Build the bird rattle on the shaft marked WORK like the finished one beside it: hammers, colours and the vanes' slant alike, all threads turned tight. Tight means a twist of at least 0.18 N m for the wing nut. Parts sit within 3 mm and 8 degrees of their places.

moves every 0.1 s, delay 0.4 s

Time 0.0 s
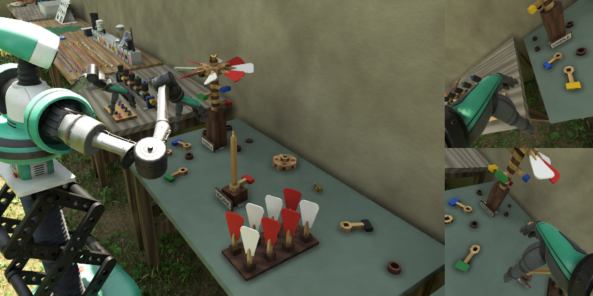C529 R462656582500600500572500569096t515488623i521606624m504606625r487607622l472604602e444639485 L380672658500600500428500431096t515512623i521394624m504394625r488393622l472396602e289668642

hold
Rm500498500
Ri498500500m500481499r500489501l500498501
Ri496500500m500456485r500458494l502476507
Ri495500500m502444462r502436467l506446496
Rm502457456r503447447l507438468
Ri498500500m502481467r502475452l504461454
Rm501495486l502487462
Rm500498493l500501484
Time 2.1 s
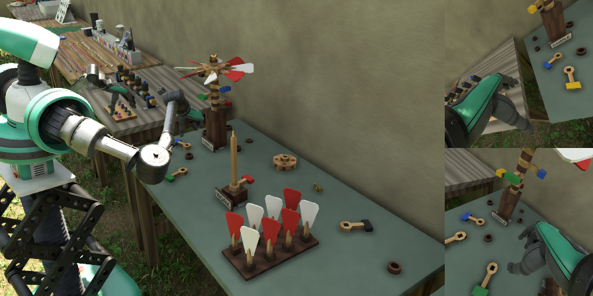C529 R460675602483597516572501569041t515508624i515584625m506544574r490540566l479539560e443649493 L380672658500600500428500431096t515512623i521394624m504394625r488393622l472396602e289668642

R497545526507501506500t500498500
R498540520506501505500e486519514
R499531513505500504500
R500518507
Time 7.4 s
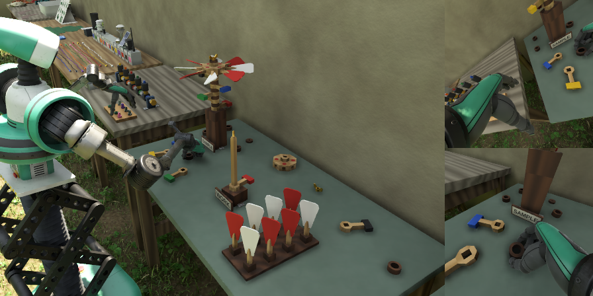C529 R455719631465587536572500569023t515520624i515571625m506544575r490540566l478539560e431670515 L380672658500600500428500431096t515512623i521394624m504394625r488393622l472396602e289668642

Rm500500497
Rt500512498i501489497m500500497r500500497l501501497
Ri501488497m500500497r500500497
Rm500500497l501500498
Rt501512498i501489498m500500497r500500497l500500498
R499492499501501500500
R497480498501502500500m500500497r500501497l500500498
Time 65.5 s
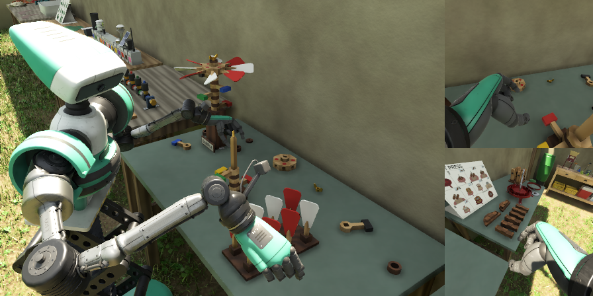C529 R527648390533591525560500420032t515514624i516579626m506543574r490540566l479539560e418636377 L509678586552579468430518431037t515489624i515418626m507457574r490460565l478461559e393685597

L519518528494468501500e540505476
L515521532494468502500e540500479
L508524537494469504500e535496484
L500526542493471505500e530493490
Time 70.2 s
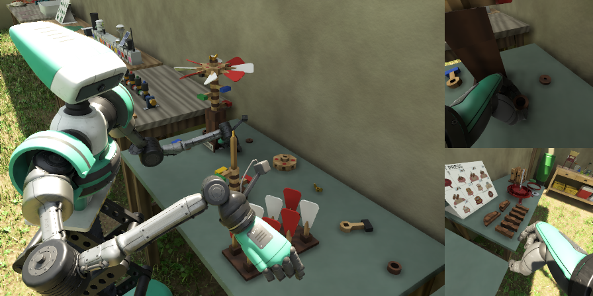C529 R527648390533591525560500420032t515514624i516579626m506543574r490540566l479539560e418636377 L510720646544586525548501412020t515479624i515431625m507457568r490460560l479460555e421688583

L501466459503527499500
L497465457503529499500m500499498r500499499l500499498
L495464457503530499500
L495464458503530499500e473498513
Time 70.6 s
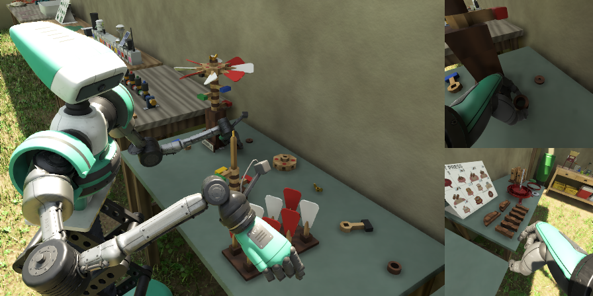C529 R527648390533591525560500420032t515514624i516579626m506543574r490540566l479539560e418636377 L513713642547586520538501407020t515479624i516431625m507457566r490460558l479460553e419689583

L494465459502530500500m500499499r499499499e478494517
L494465460502530501500
L494464460502531501500
L495463460501531502500
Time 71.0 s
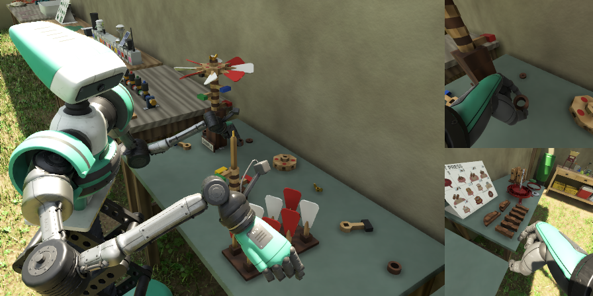C529 R527648390533591525560500420032t515514624i516579626m506543574r490540566l479539560e418636377 L512698623553585503498506400020t515479624i516431625m507456563r490459557l478459551e406691585

L495462459501530502500
L495462459500529503500
L496461459500528503500e520483519
L497460459499527503500
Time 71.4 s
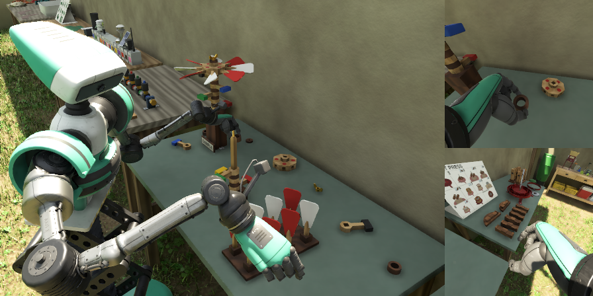C529 R527648390533591525560500420032t515514624i516579626m506543574r490540566l479539560e418636377 L508681602548586481450510414021t515479624i516432625m507455562r490458556l478458551e400687594

L497460459498525503500
L497460459497522504500
L499461460497519503500
L500462463497516503500
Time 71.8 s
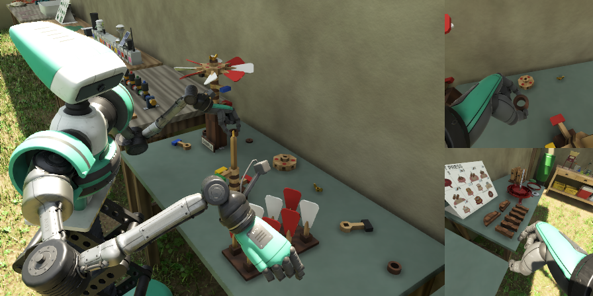C529 R527648390533591525560500420032t515514624i516579626m506543574r490540566l479539560e418636377 L506667586536587467422508438021t515479624i516432625m507455562r490458556l478458551e405682600

L500469470497511502500e529476507
L499477479498507501500e516477511
L499488490498504501500e507486508
L500495497
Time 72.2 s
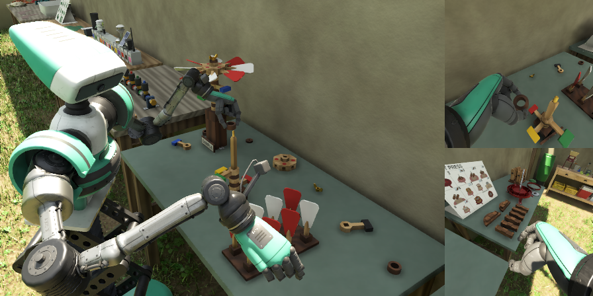C529 R527648390533591525560500420032t515514624i516579626m506543574r490540566l479539560e418636377 L503649566517588455405502469021t515479624i516432625m507455562r490458556l478458551e424671604

hold
hold
L504502490
L507505481
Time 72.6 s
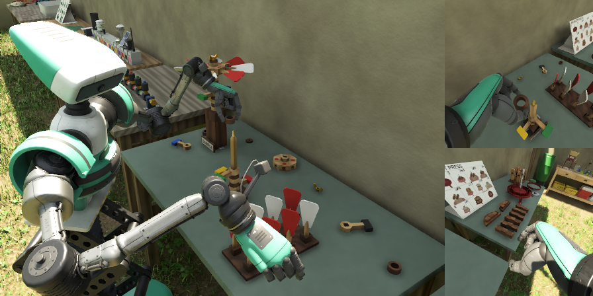C529 R527648390533591525560500420032t515514624i516579626m506543574r490540566l479539560e418636377 L502641559511587452403500478021t515479624i516432625m507455562r490458556l478458551e428665607

L507509478
L506513482
L504519490
L501523497
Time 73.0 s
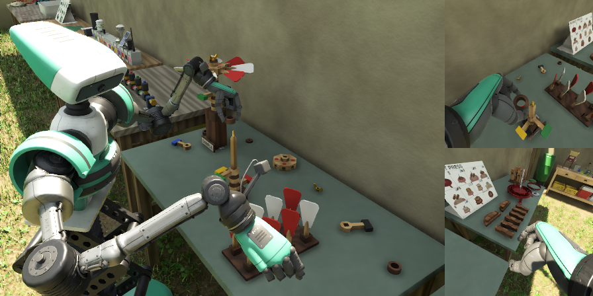C529 R527648390533591525560500420032t515514624i516579626m506543574r490540566l479539560e418636377 L503641557511587451403499478021t515479624i516432625m507455562r490458556l478458551e429665606

L499525500
L499527500
L500533500
L500540500t501489498i501510498r500499499
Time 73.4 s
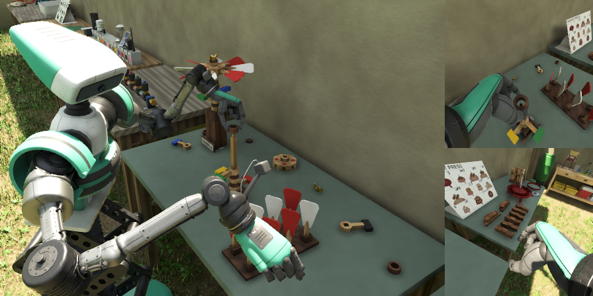C529 R527648390533591525560500420032t515514624i516579626m506543574r490540566l479539560e418636377 L505647549510587452403499478021t515479624i516432625m507455562r490458556l478458551e430667604

L500546501
L499546501
L499538501
L499529501
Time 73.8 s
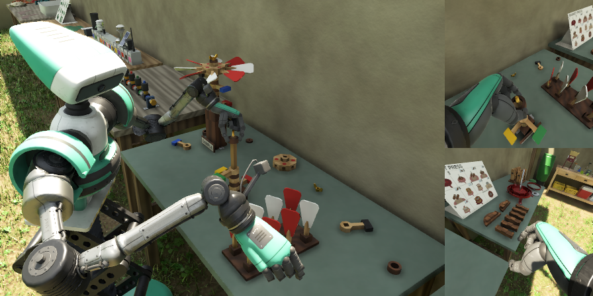C529 R527648390533591525560500420032t515514624i516579626m506543574r490540566l479539560e418636377 L505661549510587451402499478018t516478624i516434625m507455562r490458556l478458551e419674604

L499522501
L499518501
L500510501
Lt499489498i501511497
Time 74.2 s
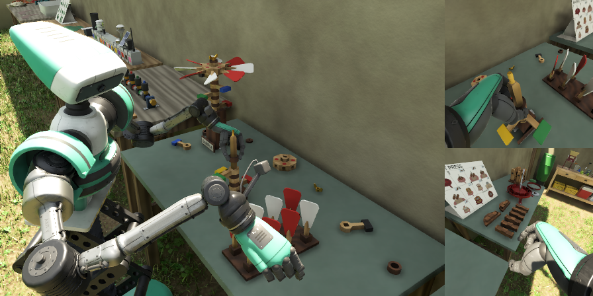C529 R527648390533591525560500420032t515514624i516579626m506543574r490540566l479539560e418636377 L505677549511587451402499478018t516477624i516433626m507455562r490457556l478458551e411679603

L500500501
hold
Lt498492498i500508498
L499499502t499497500i500503500
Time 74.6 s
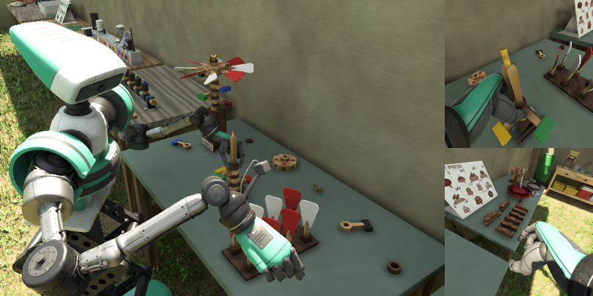C529 R527648390533591525560500420032t515514624i516579626m506543574r490540566l479539560e418636377 L505685549511587451403500478018t517477624i516433626m507455562r490457556l478458551e407680602

L499499503t500501500i500499500
Lt500501500i501499500
L499497505t500502500i500499500
L497492513t500502500i500498500
L494487521t499505500i500494500m500501502r500501501l500501501
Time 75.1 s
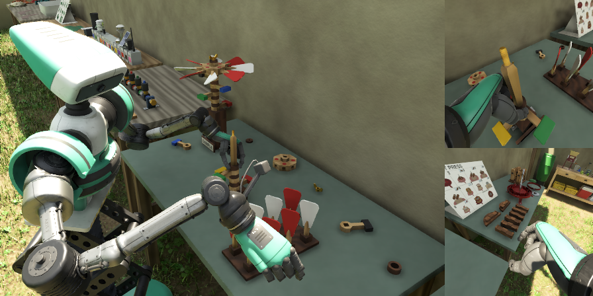C529 R527648390533591525560500420032t515514624i516579626m506543574r490540566l479539560e418636377 L505685549511587451403500478018t517477624i515433626m507455562r490457556l478458551e407680602

L488488527t499509499i500490499m500501506r500501502
L482493529t498501500i499497500r500502506l500501504
L471505529500499500500t498504500i499496500m500500506r500501504l501501504
L461516529500498500500t499503500i500495500m499500506l501501506e446506489
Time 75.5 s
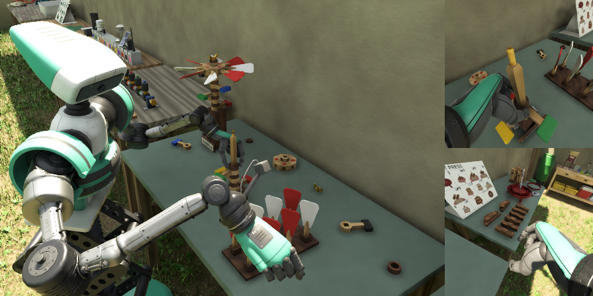C529 R527648390533591525560500420032t515514624i516579626m506543574r490540566l479539560e418636377 L505683553511587452403500477023t517480625i516429626m507455562r490457556l478458551e405679604

L456521530499498501500m499500505r500502504e441507480
L455521532499497501500m500500504l501501504
L457520535500496501500i500499500m500500502l500500502
L459520537500496501500r500500502
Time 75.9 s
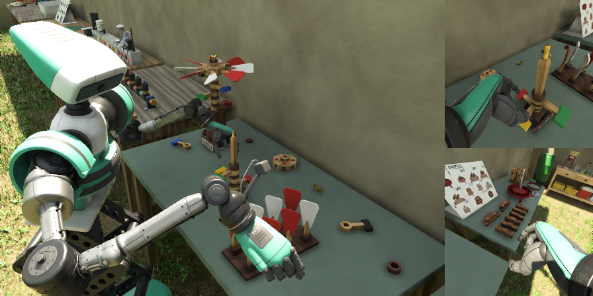C529 R527648390533591525560500420032t515514624i516579626m506543574r490540566l479539560e418636377 L497682564511587452403500477030t516485624i515423626m507456568r490459560l478460554e395678606

L461519539499494502500l500500501
L462518541499492502500r500499501
L464517544500490501500r500499501
L465516545500488501500
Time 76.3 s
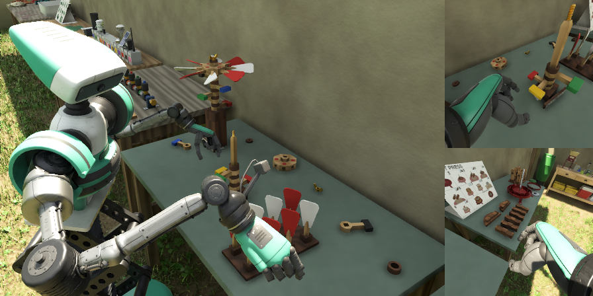C529 R527648390533591525560500420032t515514624i516579626m506543574r490540566l479539560e418636377 L477691581514586452404499472037t515489624i515418626m506456574r490461564l479461559e365679594

L467515546500485501500
L470514548500481501500
L473512548500477501500e488495486
L476510547501473501500e488492491
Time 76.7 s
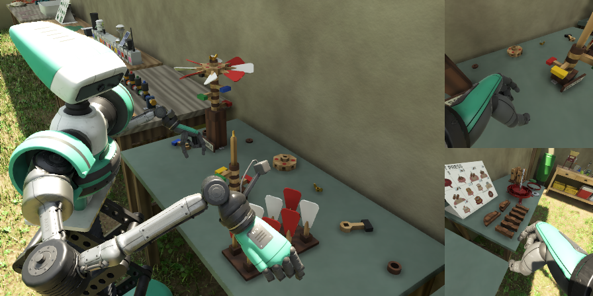C529 R527648390533591525560500420032t515514624i516579626m506543574r490540566l479539560e418636377 L464698597518586453408498462037t515489624i515418626m506456574r490460565l478461560e354677587

L481508544502471501500e494499489
L486507540502469500500
L491505536502469500500
L495504533502469501500
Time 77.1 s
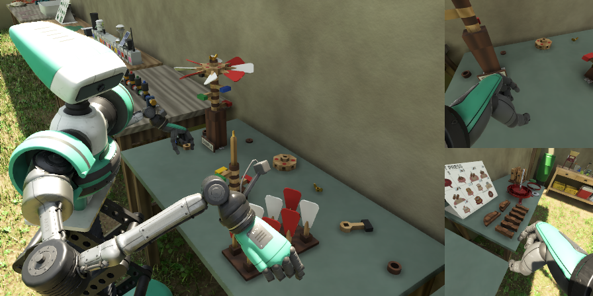C529 R527648390533591525560500420032t515514624i516579626m506543574r490540566l479539560e418636377 L450704621531586460425496434037t515489624i515418626m506456574r490460566l478461560e346674578

L499502530502469501500
L501502528502470502500e525519500
L503501524502474502500e518510510
L504499519501480501500e512503515
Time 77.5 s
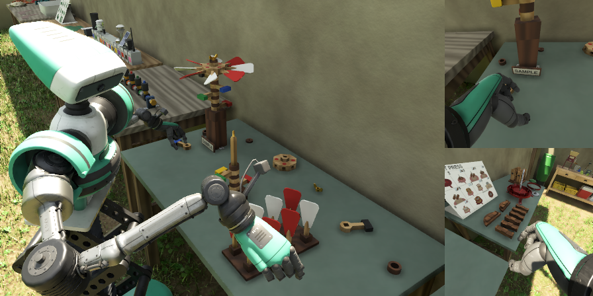C529 R527648390533591525560500420032t515514624i516579626m506543574r490540566l479539560e418636377 L445707638544587479461498408037t515489624i515418626m506456574r490460566l479461560e350680572

L503499511501488501500e507501511
hold
hold
hold
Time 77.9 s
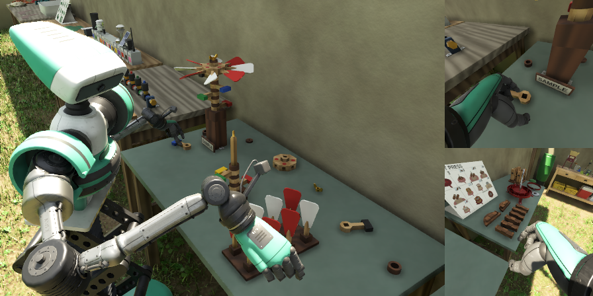C529 R527648390533591525560500420032t515514624i516579626m506543574r490540566l479539560e418636377 L445708649547588497496499400037t515489624i515418626m506456574r490460566l479461560e356685573

hold
hold
L505507504e499497507
L510515507e499494514
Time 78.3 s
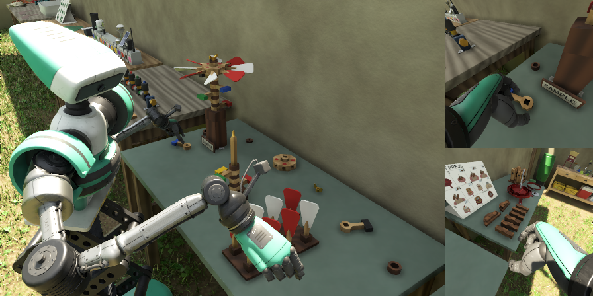C529 R527648390533591525560500420032t515514624i516579626m506543574r490540566l479539560e418636377 L446708653546589503507500400037t515489624i515418626m506456574r490460566l479461560e358685576

L509520506e501497510
L506519504
L503517502
L501515500
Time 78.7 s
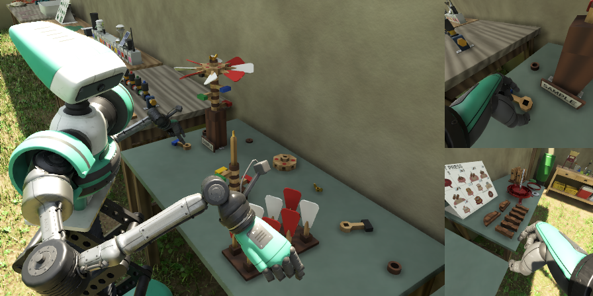C529 R527648390533591525560500420032t515514624i516579626m506543574r490540566l479539560e418636377 L448710653546589503507500400037t515489624i515418626m506456574r490460566l479461560e358684577

L500509500
hold
hold
Lt500497500i500502500
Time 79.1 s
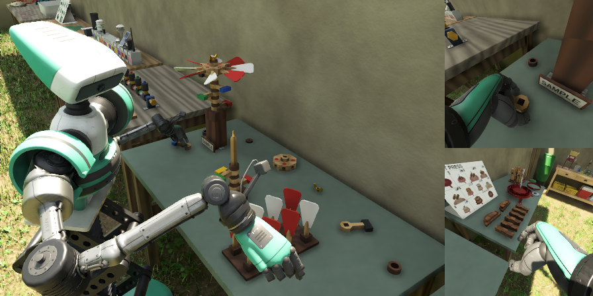C529 R527648390533591525560500420032t515514624i516579626m506543574r490540566l479539560e418636377 L450718655546589503507500400037t515489624i515418626m506456574r490460566l479461560e359684579

Lt500495500i500505500
hold
Lt500496500i500505500
Lt500496500i500505500
Li500505500
Lt500496500i500506500
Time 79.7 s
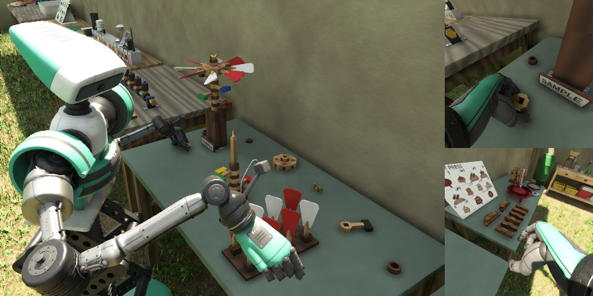C529 R527648390533591525560500420032t515514624i516579626m506543574r490540566l479539560e418636377 L450720655546589503507500400034t515487624i515420626m506456574r490460566l479461560e360685578

Lt500496500i500506500
Li500506500
Lt499500500i500503500
Lt500493499i501508498m500500499r500500499l500500499
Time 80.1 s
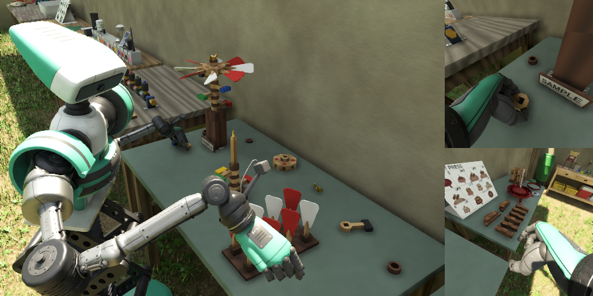C529 R527648390533591525560500420032t515514624i516579626m506543574r490540566l479539560e418636377 L450720655546589503507500400026t515482624i515426626m506456574r490460566l479461560e360685578

Lt501484497i502515496m500500497r500500497l501500497
Lt502478494i503521493
Lt502478495i502520494m500500497r500500497
Lt502478494i502521493m500500497r500500497l501500497
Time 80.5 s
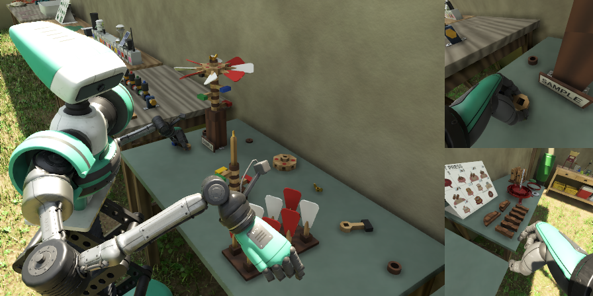C529 R527648390533591525560500420032t515514624i516579626m506543574r490540566l479539560e418636377 L450720655546589503507500400023t515481624i515430626m506456574r490460566l478461560e360685578

Lt502478495m500500497
Lm500500497r500500497
L499498499499501500500m500500497r500499497l500500498
L497490494497503500500
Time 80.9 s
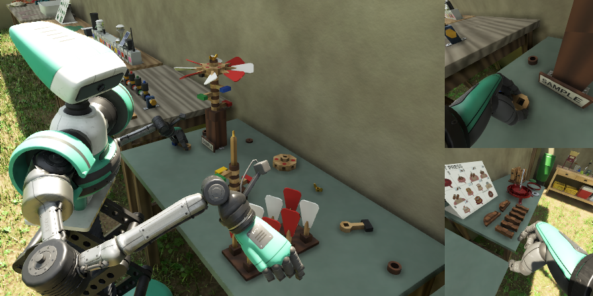C529 R527648390533591525560500420032t515514624i516579626m506543574r490540566l479539560e418636377 L450720655546589503507500400020t515479624i516432625m506456571r490460563l479461557e360685578

L495481486494506500500m500500497r500499498l500499498
L490475472488511501500
L486475459482517502500m500500497r500499498l500499498
L488475451480521502500
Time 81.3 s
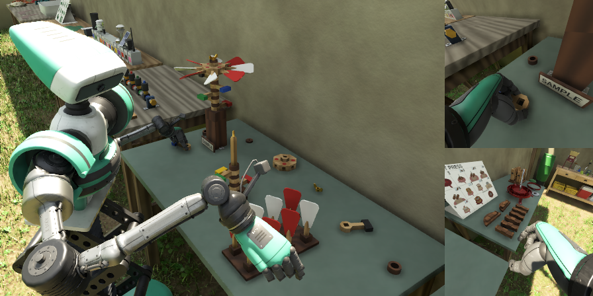C529 R527648390533591525560500420032t515514624i516579626m506543574r490540566l479539560e418636377 L450719655546589502506499400020t515479624i515432625m506456567r490460560l479461554e360685579

L493477447479523502500
L500480445479524502500m500499499r499499499l500499499e491484513
L506482444479524501500
L510483444480525500500
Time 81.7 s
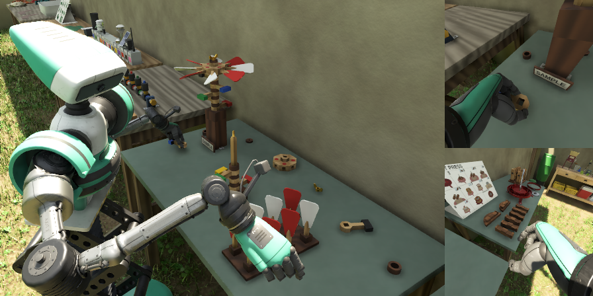C529 R527648390533591525560500420032t515514624i516579626m506543574r490540566l479539560e418636377 L445709640542588476487480403020t516479624i515432625m506456564r490459557l479460552e350676581

L513483444481525499500
L515482444481525498500
L515481444482526497500
L515479444483526496500
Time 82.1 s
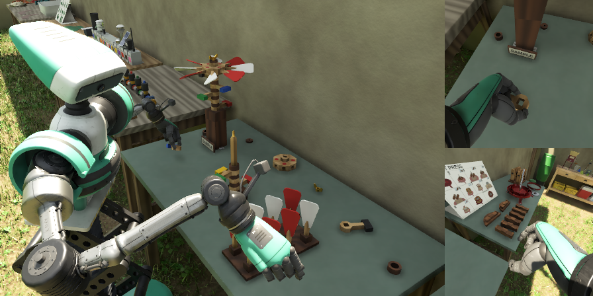C529 R527648390533591525560500420032t515514624i516579626m506543574r490540566l479539560e418636377 L444700615525576440458453422020t516479624i515432625m506455562r490458556l478459551e348672586

L515477444483526495500
L515475445484527494500
L515473445484527493500t501478495r500499500
L514472446484527492500
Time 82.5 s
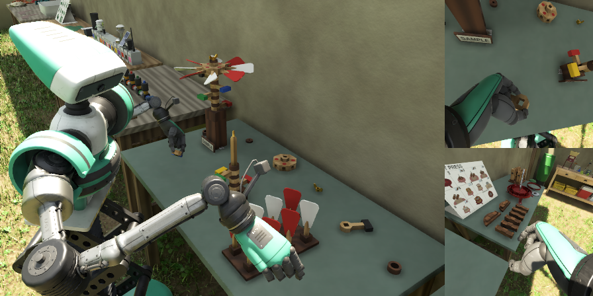C529 R527648390533591525560500420032t515514624i516579626m506543574r490540566l479539560e418636377 L448693593503560420436439452020t516479624i515432625m506455562r490458556l478459551e353673591

L513470448485528491500
L512468450486528489500
L512467452486527489500
L512467454487527488500
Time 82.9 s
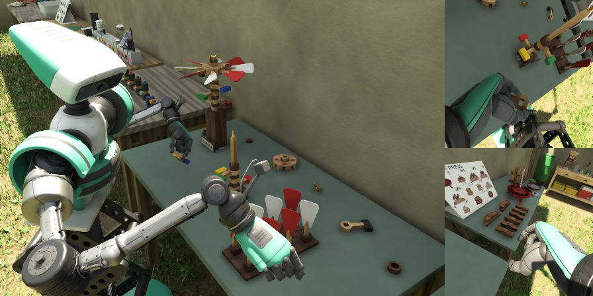C529 R527648390533591525560500420032t515514624i516579626m506543574r490540566l479539560e418636377 L453681566470539413420440501020t515479624i515432625m506455562r490458556l478459551e369676601

L512466456488527487500
L512465459488526486500
L513465461489526485500
L514464464490526484500
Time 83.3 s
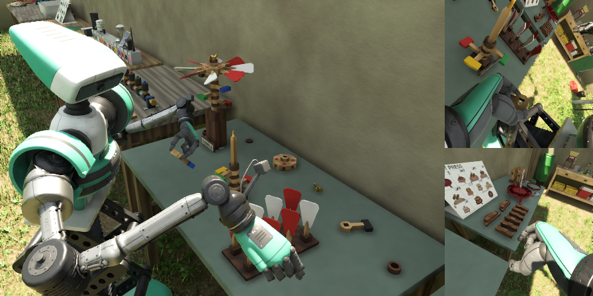C529 R527648390533591525560500420032t515514624i516579626m506543574r490540566l479539560e418636377 L455669548443529423421453540020t515479624i515432625m506455562r490457556l478459551e385677605

L516464467491527483500
L520463471492527483500e571482466
L524462475493526482500e567465473
L532462482495525481500e562449478
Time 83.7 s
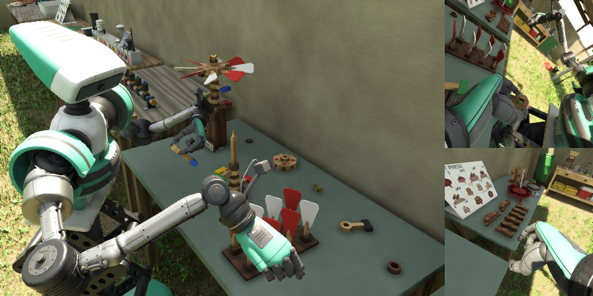C529 R527648390533591525560500420032t515514624i516579626m506543574r490540566l479539560e418636377 L459653529420532449441481579020t515479624i515432625m506455562r490457556l478459551e421677601

L539462490497523481500e556437478
L545465500499519481500e545429481
L549470510501515482500t500478494e532427485
L544480518502510485500e518433493
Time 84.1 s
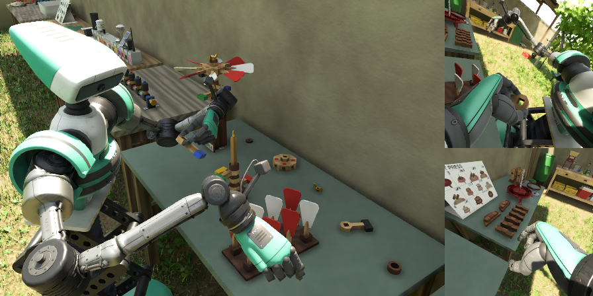C529 R527648390533591525560500420032t515514624i516579626m506543574r490540566l479539560e418636377 L466640520415546474471500596020t515479624i515432625m506455562r490457556l478459551e443669590

L537489522502505488500e506439502
L535495527502503489500e498441503
L535504536502501488500e495447502
L534514543502500487500e493460501
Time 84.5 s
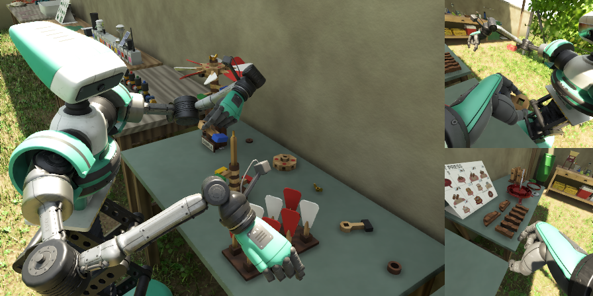C529 R527648390533591525560500420032t515514624i516579626m506543574r490540566l479539560e418636377 L485626519426567497502507600020t515479624i515432625m506455562r490457556l478459551e463640580

L530527544502499487500e497485503
L524534539502499489500e498502505
L516534530502499492500
L509525520502500495500
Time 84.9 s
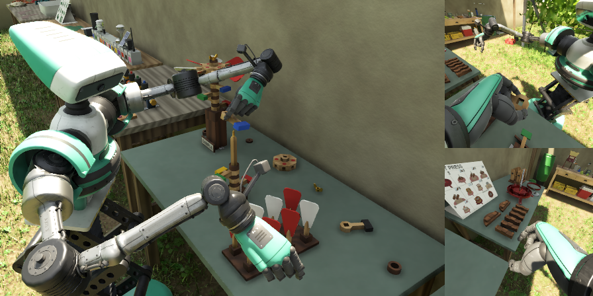C529 R527648390533591525560500420032t515514624i516579626m506543574r490540566l479539560e418636377 L504625532440580503509503600020t514479624i515432625m506455562r490457556l478459551e463611580

L504513509
hold
L500500499500500499500
hold
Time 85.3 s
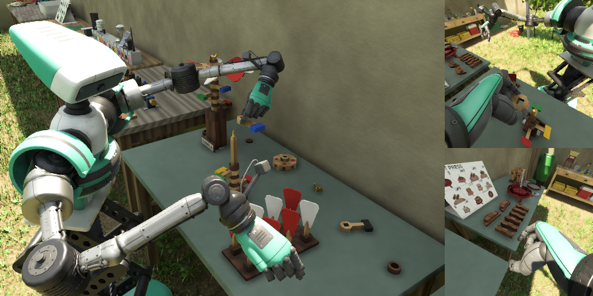C529 R527648390533591525560500420032t515514624i516579626m506543574r490540566l479539560e418636377 L514638547452588503507500600020t514479624i515432625m506455562r490457556l478459551e462613583

hold
L489502500500499500500t503478494
L479504500
L475507502500498500500
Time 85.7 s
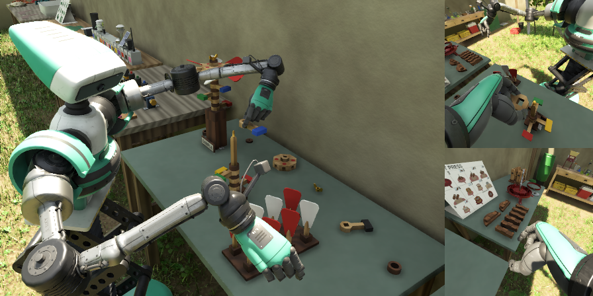C529 R527648390533591525560500420032t515514624i516579626m506543574r490540566l479539560e418636377 L515641548453588504507499600020t514479624i515432625m506455562r490457556l478459551e462614583

L479510502
L488513501
L496515500e495504507
L500516499e498503503
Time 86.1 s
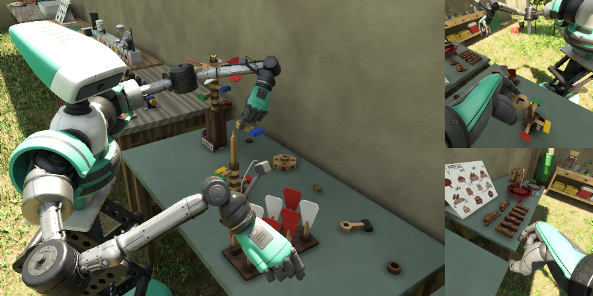C529 R527648390533591525560500420032t515514624i516579626m506543574r490540566l479539560e418636377 L509642548454589504506499600020t515479624i515432625m506455562r490457556l478459551e457616593

L500516500
L499516501
L499517501
L500521500
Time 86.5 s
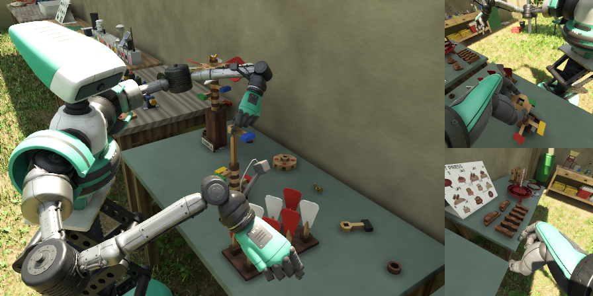C529 R527648390533591525560500420032t515514624i516579626m506543574r490540566l479539560e418636377 L505648549454588503505499600020t515479624i515432625m506455562r490457556l478459551e455618598

L500525500
L500535500
L499543500e499514501
L499540500e500512500
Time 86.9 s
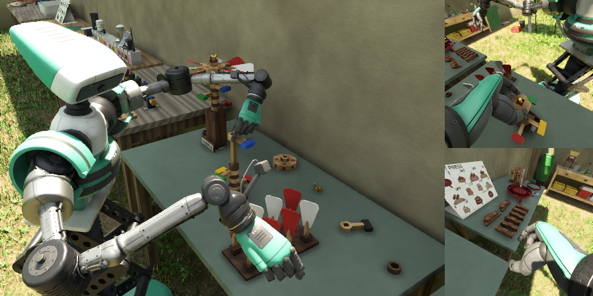C529 R527648390533591525560500420032t515514624i516579626m506543574r490540566l479539560e418636377 L505655549453588503505499600020t515479624i515432625m506455562r490457556l478459551e454621599

L500530500e500510499
L500523500e500509499
L500517500e500506499
L499510500
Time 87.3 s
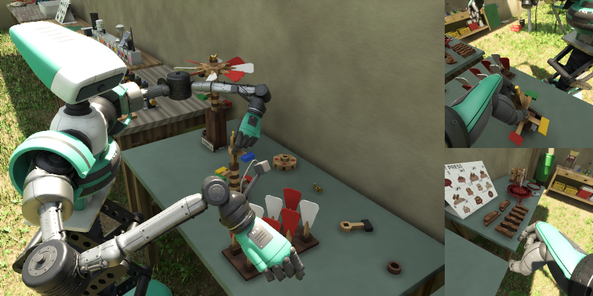C529 R527648390533591525560500420032t515514624i516579626m506543574r490540566l479539560e418636377 L505669549453588503505499600020t515479624i515432625m506455562r490457556l478459551e454626599

hold
L499503501500500500500
hold
Lt500483496i502515496
